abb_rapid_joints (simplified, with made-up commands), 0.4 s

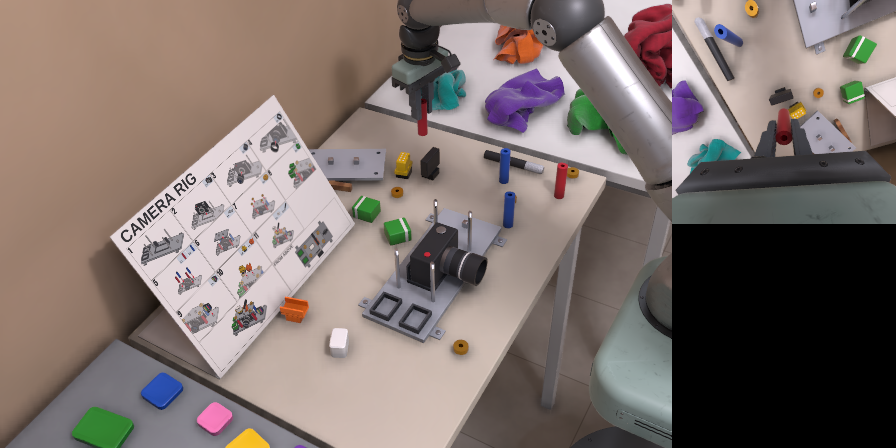R joints 8 40 -15 75 10 66 -9, 629 -178 164, 0 0 -100, 26 97 0, 20. Torso joints 486. Base. Camera -24 941 1063, 47 -57 -68, -83 -55 -10
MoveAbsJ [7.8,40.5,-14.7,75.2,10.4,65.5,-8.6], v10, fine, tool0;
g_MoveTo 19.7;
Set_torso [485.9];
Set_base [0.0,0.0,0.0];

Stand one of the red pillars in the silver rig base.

MoveAbsJ [-1.0,29.7,-14.7,91.8,8.4,59.7,-1.3], v300, fine, tool0;
g_MoveTo 13.7;
